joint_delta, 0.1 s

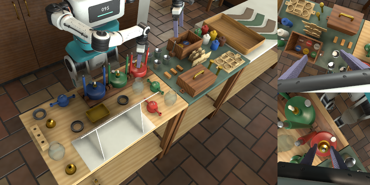R joints 89 -11 -99 87 -90 81 -127, 325 134 77, 0 0 -100, -71 70 0, 51. L joints 113 96 -92 128 -93 101 -120, 345 443 229, 22 13 -97, 50 -87 0, 128. Torso joints 378. Base. Camera 1107 -633 1059, -45 47 -76, 63 77 10

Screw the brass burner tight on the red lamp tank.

R500499500498501501234500 B500500500
